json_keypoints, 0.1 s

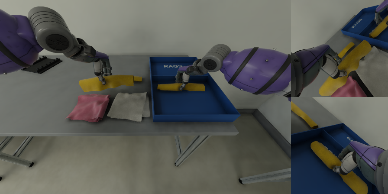R 620 -184 885, -1 5 -100, 97 25 0, 23, tips 19 25 125, 20 65 126, 3 61 126, -12 57 121. L 556 170 978, 0 0 -100, -97 26 0, 22, tips 21 -22 125, 22 -60 126, 3 -57 127, -13 -53 122. Base. Head 0 46. Camera 187 0 1240, 70 0 -72, 0 -100 0
{"right": {"points": [621.2, -190.4, 1005.0, 599.2, -189.3, 885.0, 640.9, -178.5, 885.2], "thumb": [19.3, 24.8, 125.5], "index": [20.2, 64.8, 126.1], "middle": [3.3, 60.9, 126.1], "ring": [-12.2, 57.4, 120.9]}, "left": {"points": [556.0, 169.4, 1098.1, 535.6, 175.0, 978.1, 576.2, 164.0, 978.1], "thumb": [20.8, -21.7, 125.4], "index": [21.8, -60.3, 126.3], "middle": [3.3, -57.2, 126.8], "ring": [-12.8, -53.1, 121.7]}, "base": [0.0, 0.0, 0.000], "head": [0.000, 0.800]}

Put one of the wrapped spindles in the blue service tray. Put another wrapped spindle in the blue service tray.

{"right": {"points": [620.7, -190.3, 1003.8, 599.3, -189.2, 883.9, 639.4, -178.8, 884.0], "thumb": [15.3, 25.3, 123.9], "index": [21.1, 70.3, 125.1], "middle": [4.0, 70.6, 125.1], "ring": [-12.3, 68.6, 121.4]}, "left": {"points": [555.8, 169.1, 1099.7, 542.5, 173.0, 979.8, 568.8, 165.8, 979.7], "thumb": [18.4, -58.7, 112.4], "index": [19.8, -40.6, 118.2], "middle": [4.5, -44.7, 120.7], "ring": [-12.1, -48.9, 119.9]}, "base": [0.0, 0.1, 0.000], "head": [0.000, 0.798]}
